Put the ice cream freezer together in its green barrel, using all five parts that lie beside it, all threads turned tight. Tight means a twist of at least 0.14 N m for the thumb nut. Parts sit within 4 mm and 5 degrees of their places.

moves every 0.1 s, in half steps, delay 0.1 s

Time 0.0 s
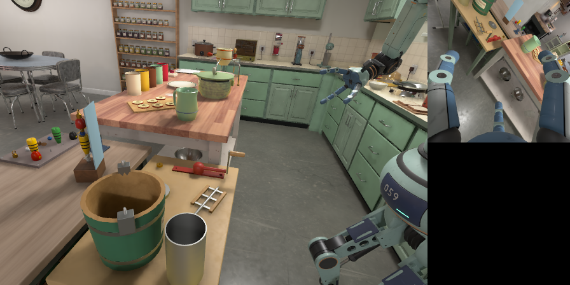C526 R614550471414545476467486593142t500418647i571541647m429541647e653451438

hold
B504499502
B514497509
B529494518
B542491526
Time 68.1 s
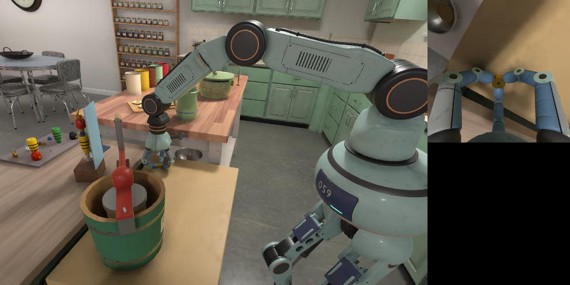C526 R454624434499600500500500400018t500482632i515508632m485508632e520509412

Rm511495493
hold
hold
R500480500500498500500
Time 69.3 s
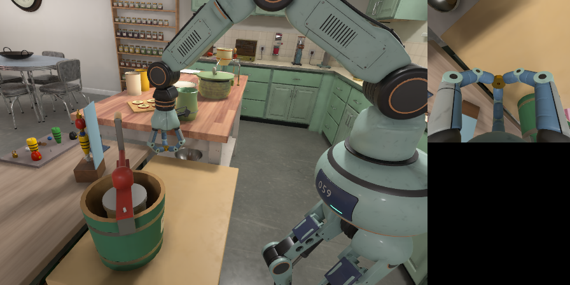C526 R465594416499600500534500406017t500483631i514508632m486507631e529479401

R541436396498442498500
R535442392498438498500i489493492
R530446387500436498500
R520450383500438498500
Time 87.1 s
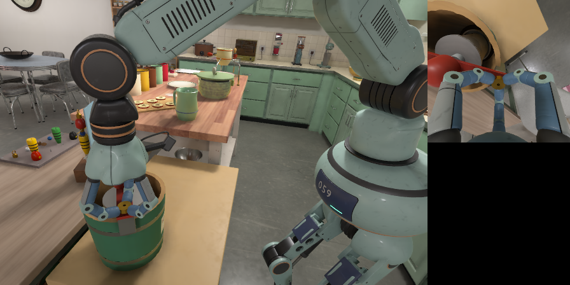C526 R464578329499600500504500400017t500484631i513509631m486509631e535476359

R500498500498620502500m513490490
R502498502498620502500
R502498502500622500500
R502498500500620500500
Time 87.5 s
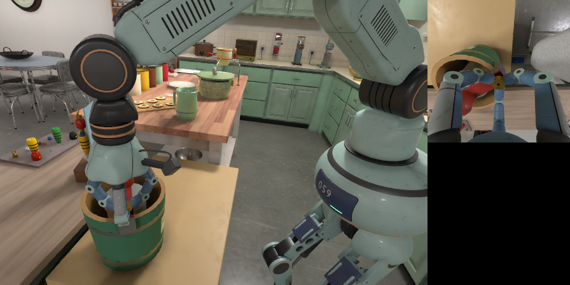C526 R464578329499600500424499435017t500484631i513509631m486509631e535476359

R502498500500620502500
R502498500498622502500
R502498500498620502500
R502498500500620502500
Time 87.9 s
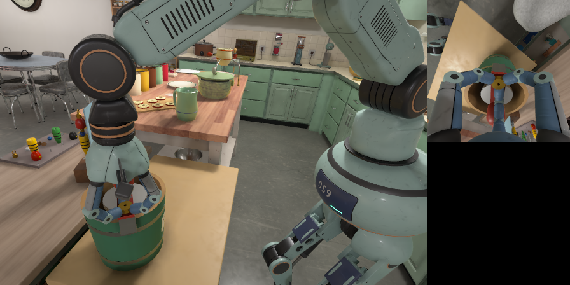C526 R463578329500600500402499519017t500484631i514508631m486509631e535476359

R502498498500622502500
R500498498500620502500
R500498498498622502500
R500498498498622502500
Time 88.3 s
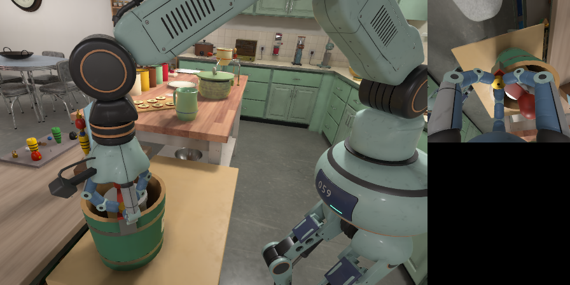C526 R463578329499600500453499588017t500484631i514508631m486509631e535477359

R500498498500622500500
R500498498500620500500
R500498498500622502500
R500498498500614502500m512489490
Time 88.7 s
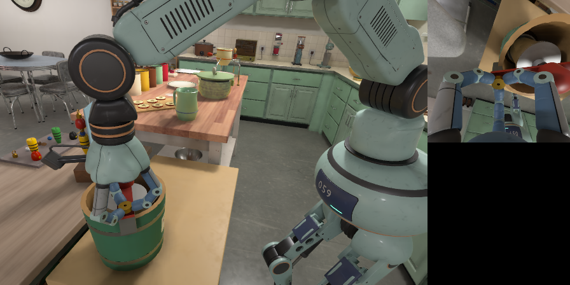C526 R463578329500600500539500592017t500484631i514508631m486509631e535477359

R498498498500572500500
R498498498500526500500
hold
hold
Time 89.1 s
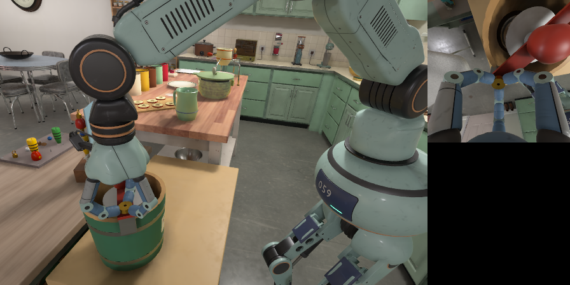C526 R464578329500600500582500558017t500484631i514508631m486509631e535477360

R498498498500486500500t500507496i491494494m509492493
R498498498500470500500t500502499i497498498m503497498
R498498498500434500500t500499500i501500500m499500500
R500498498500398500500t500497500i503501500m498501500
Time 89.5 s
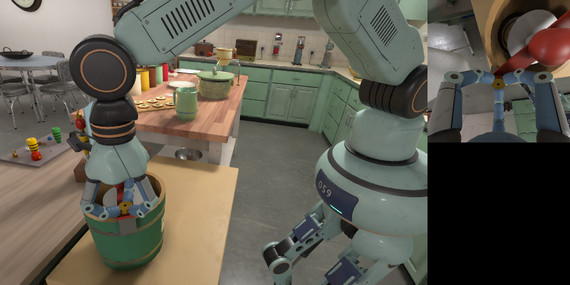C526 R463578329499600500572500569018t500483632i514509632m485509632e535476360

R500498498500382500500t500496500m498501500
R500498498502382498500m498501499
R500500500502382498500t500499500
R500502500500382498500i501501500m499501500
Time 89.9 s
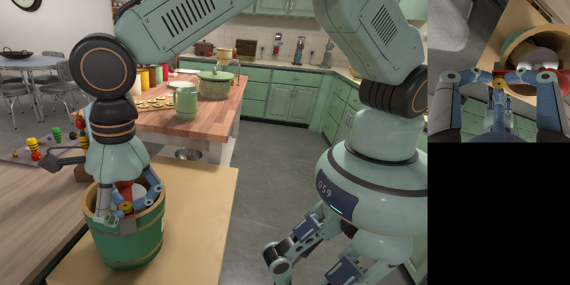C526 R463578329499600500505500600024t500479632i517510632m483510632e535476359

R500500502500384500500
R500500502500382500500t500499500i501501500
R500500500500382498500i501500501m499500501
R500500500500384498500t500499501i501500501
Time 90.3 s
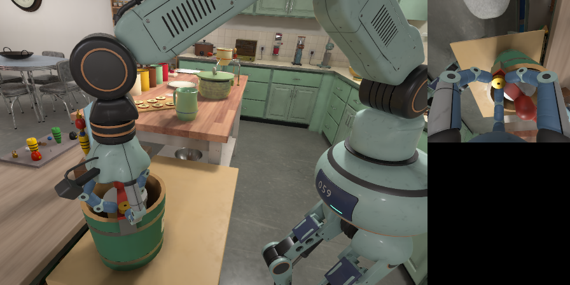C526 R463578329499600500426499567026t500479632i517511632m482511632e535476359

R500500500500380498500
R500500500500380500500i501500500
R500500500500380500500
R500500500502380500500
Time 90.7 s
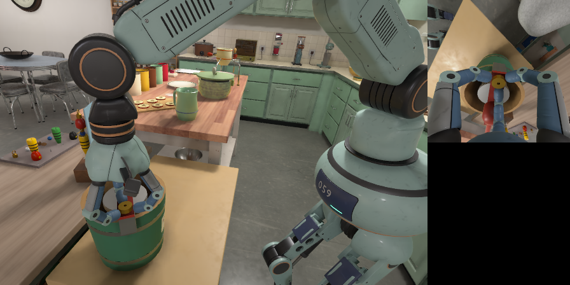C526 R463578329499600500401499486027t500478633i518511633m481511632e535476360

R500500500502380498500
R500500498502380498500
R500500500500382498500
R500500500500382500500
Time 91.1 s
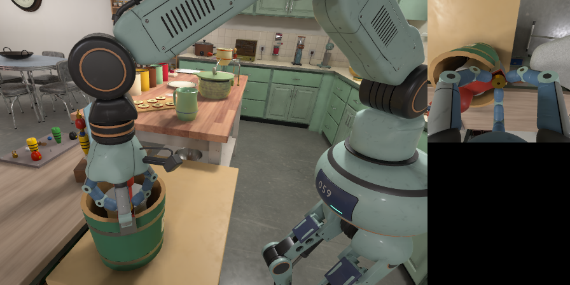C526 R463578329499600500448500414028t500478633i519511633m481511632e535476359

R500500500500382500500
R500500500500382498500
R500500500502382498500
R500500500502382500500
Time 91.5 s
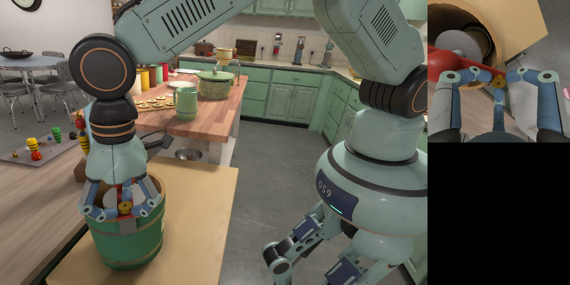C526 R463578329500600500533500406028t500478633i519511633m481511632e535476359

R502500500500382500500
R500500500500382498500
R500500500500384498500
R500500500500390500500
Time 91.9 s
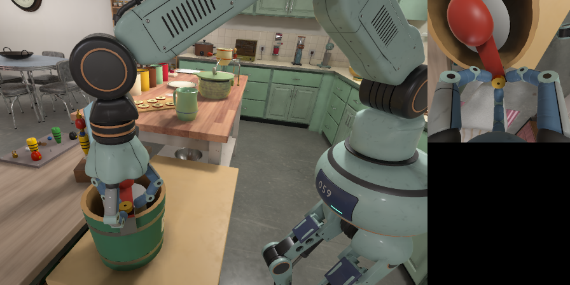C526 R464578329500600500594501466028t500478633i519511633m481511632e535476359

R500500500500430500500
R500500500500474500500
hold
hold
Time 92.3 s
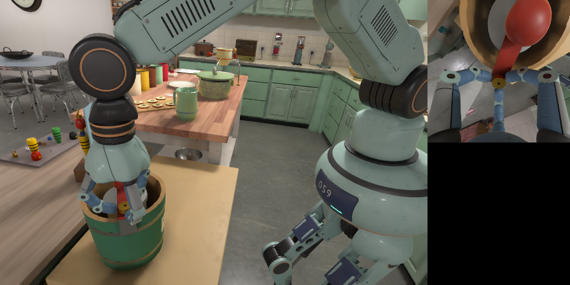C526 R464578329499600500598500519028t500478633i519511633m481511632e535476359

R500500500500552500500t500505500i496498500m504498500
R500500500500600500500
R500500502500620502500t500505500i496498500m504497500
R500500502500622502500t500499500i499500500m504497500
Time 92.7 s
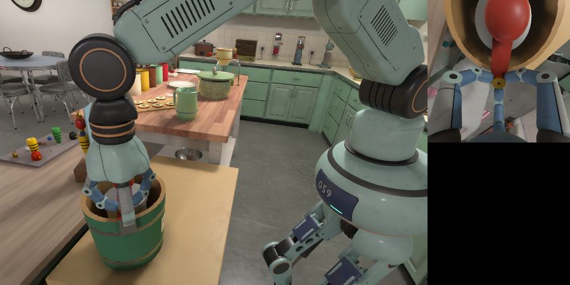C526 R463578329500600500599500483022t500481633i517510633m484510633e535477359

R502500500500622500500t500501498i497498498m502499498
R502500500500620500500t500506496i492495495m508496494
R502500502500622502500t500511494i487492491m513493490
R502500502498622502500t500511493i486492489m514492489
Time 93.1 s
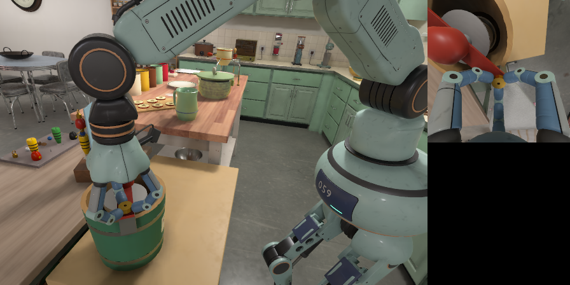C526 R464578329500600501548501412019t500482632i515508632m485508632e535476359

R502498500498622502500i487493491
R500498500500620500500t500509494
R500498500500622500500
R502498500500618502500m514491490
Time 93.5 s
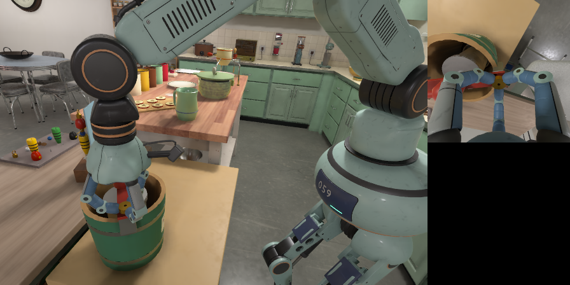C526 R464578329500600500460500408017t500484631i514508631m486509632e535476359

R502498500500620502500
R502498500498620502500
R502498500498622502500
R500498500498622500500
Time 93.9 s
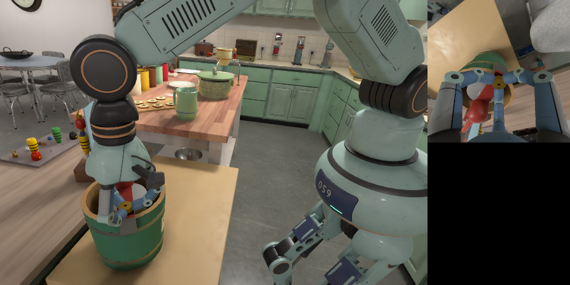C526 R464578329499600500404499472017t500484631i514508631m486509632e535476359

R500498500500620500500
R502498500500622502500
R502498498500622502500t500508495i486494491
R500498498500620502500
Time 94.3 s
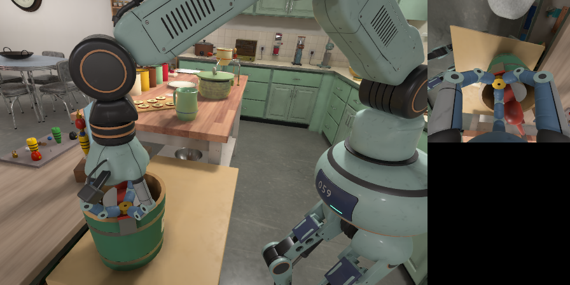C526 R464578329499600500419499559017t500484631i515507632m486509632e535476359

R500498500500618502500
R500498500498618502500
R500498500498620502500
R500498500500622500500
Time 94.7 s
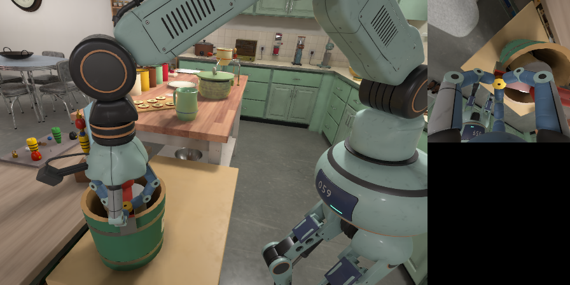C526 R464578329499600500494500600017t500484631i514508632m486509632e535476359

R502498500500622500500
R502498500500614502500
R500498500500570502500
R500498498500526500500i485495490m513490489
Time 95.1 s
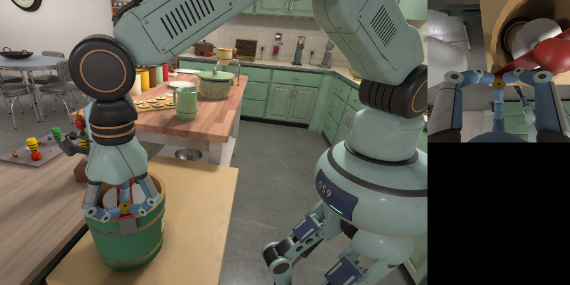C526 R463578329499600500574500567017t500484632i515507632m486508632e535476359

hold
hold
R502498498500486500500t500506496i489495493m511493492
R502498498500470500500t500502499i496498498m504498498
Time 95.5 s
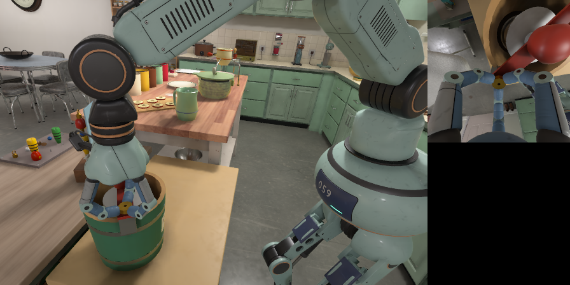C526 R463578329500600500581500558017t500484632i514508632m485508632e535477359

R502498500500436500500t500499500i501500500m500501500
R502498500500402500500t500497500i503501500m498502500
R502498500500386500500t500497499i503501499m497502499
R500498500502382498500
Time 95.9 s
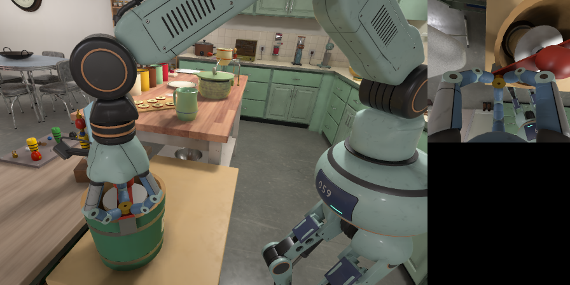C526 R464578329499600500548500588021t500481632i516509633m484509632e535476359

R500500500502384498500m498501500
R500500500500384498500
R500500500500384500500
R500500500500382500500t500499501i501501501m499501501
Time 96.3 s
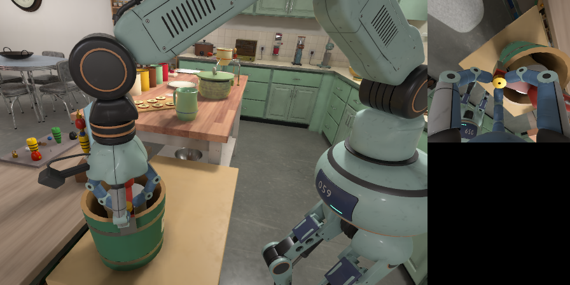C526 R464578329500600500464500593025t500479631i518510632m482510632e535476359

R500500500500384498500
R500500500500382498500t500499501
R500500500500386498500
R500500500500384500500
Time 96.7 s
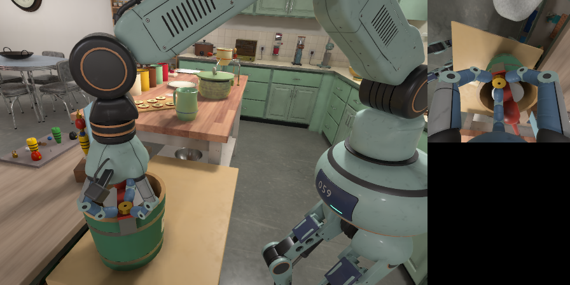C526 R464578329499600500405499532027t500478632i519511632m481511632e535476359

R500500500500382500500
R500500500502384500500
R500500500502386498500
R500500500500384498500
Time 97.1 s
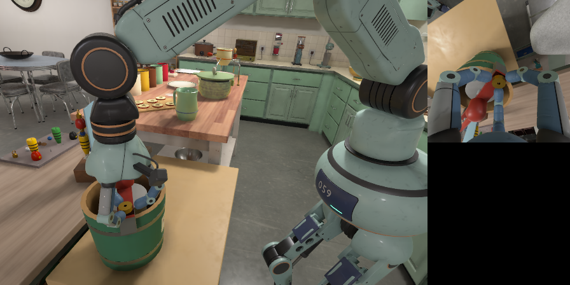C526 R464578329499600500414499448027t500478632i519511632m481511632e536476359

R500500500500384498500
R500500500500392500500
R500500500500432500500
hold
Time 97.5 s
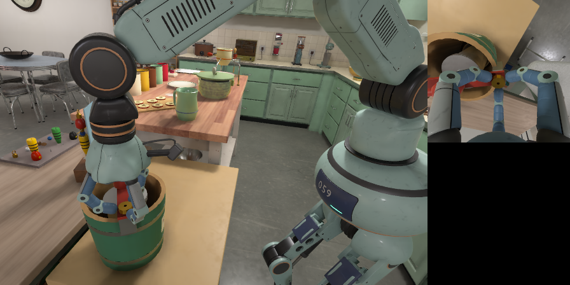C526 R464578329499600500482500402027t500478632i519511632m481511632e535476359

hold
R500500500500500500500
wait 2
R500500500500550500500t500505500i496498500m504498500
R500500500500600500500
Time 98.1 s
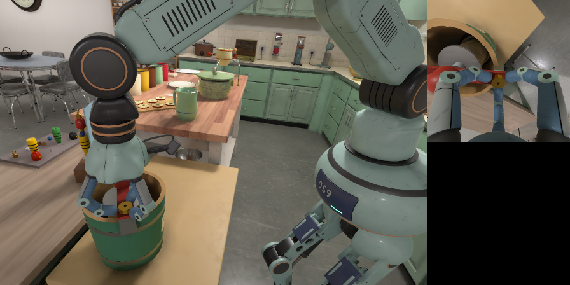C526 R464578329499600500493500400027t500478632i519511632m481511632e535476360

R500500498500620502500t500505500i496498500m504498500
R500500498500620502500t500499500i496497500m500499500
R500500498500618500500i498499500
R500502498500620500500t500504497i495497496m506496496
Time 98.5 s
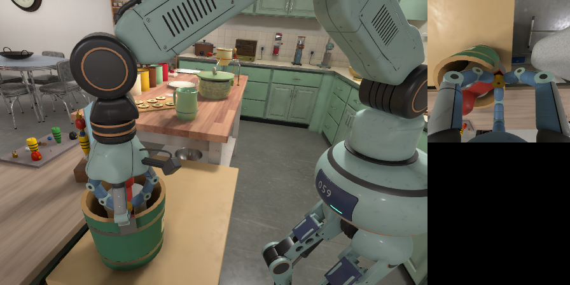C526 R464577329499600500423499436020t500482633i515509633m484510633e536476359

R500502500500622502500t500509495i490494492m512493492
R500500500498620502500t500512493i486492489m516491488
R500500500498620502500t500510494m515491489
R500500500500622500500i486493490
